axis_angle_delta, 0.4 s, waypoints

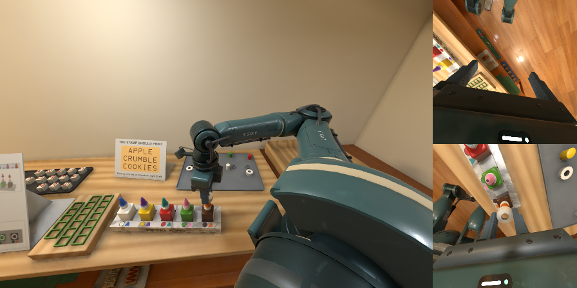R 313 -271 147, 0 0 -100, 48 -87 0, 32. L 316 156 280, 0 0 -100, 0 100 0, 110. Base. Head -48 31. Camera 89 -67 518, 57 -63 -52, -74 -67 0

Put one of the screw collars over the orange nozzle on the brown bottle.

right position: 0.0 0.0 -1.1; rotation: -0.39 -0.92 -0.04 0.1; gripper: 0.0
left position: 0.0 0.0 0.0
base: 0.0 0.0 0.0
